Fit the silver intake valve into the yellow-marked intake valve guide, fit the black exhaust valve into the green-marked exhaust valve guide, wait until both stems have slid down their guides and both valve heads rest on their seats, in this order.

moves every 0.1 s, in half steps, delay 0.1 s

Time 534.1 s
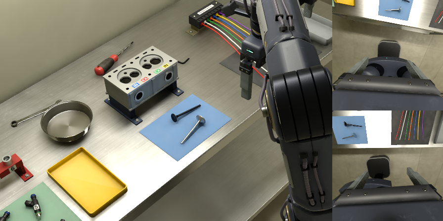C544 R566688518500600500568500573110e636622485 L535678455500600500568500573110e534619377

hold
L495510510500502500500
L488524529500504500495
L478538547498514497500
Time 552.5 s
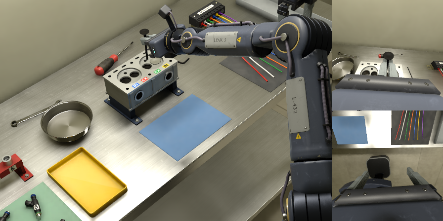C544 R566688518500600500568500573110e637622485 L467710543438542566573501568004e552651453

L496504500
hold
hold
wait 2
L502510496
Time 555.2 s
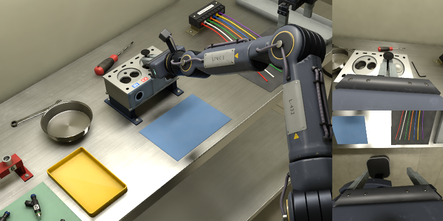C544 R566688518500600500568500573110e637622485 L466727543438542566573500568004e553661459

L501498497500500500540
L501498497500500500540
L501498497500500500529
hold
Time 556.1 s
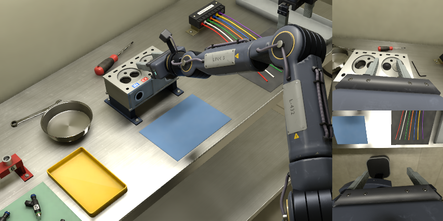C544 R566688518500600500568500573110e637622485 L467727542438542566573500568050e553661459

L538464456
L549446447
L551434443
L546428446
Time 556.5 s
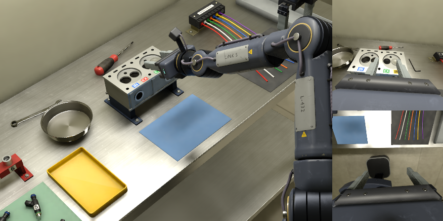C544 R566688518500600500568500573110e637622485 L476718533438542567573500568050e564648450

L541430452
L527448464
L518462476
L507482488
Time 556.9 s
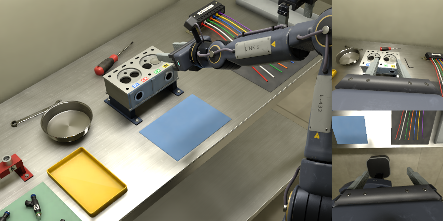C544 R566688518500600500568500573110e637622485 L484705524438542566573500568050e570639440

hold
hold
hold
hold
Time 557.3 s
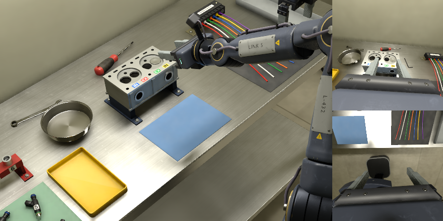C544 R566688518500600500568500573110e637622485 L484704523438542566573500568050e570638439

hold
hold
hold
hold
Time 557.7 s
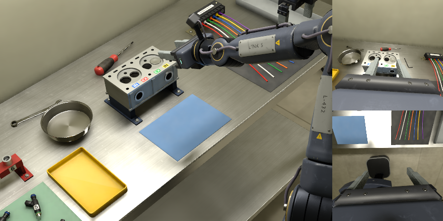C544 R566688518500600500568500573110e637622485 L484704523438542566573500568050e570638439

hold
hold
hold
hold
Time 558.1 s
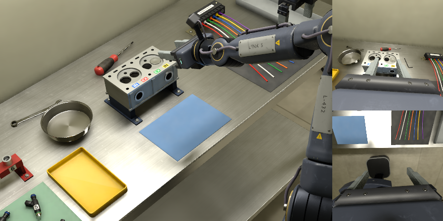C544 R566688518500600500568500573110e637622485 L484704523438542566573500568050e570638439

hold
hold
hold
hold
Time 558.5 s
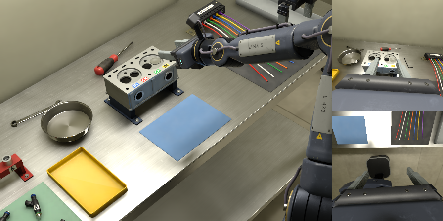C544 R566688518500600500568500573110e637622485 L484704523438542566573500568050e570638439

done
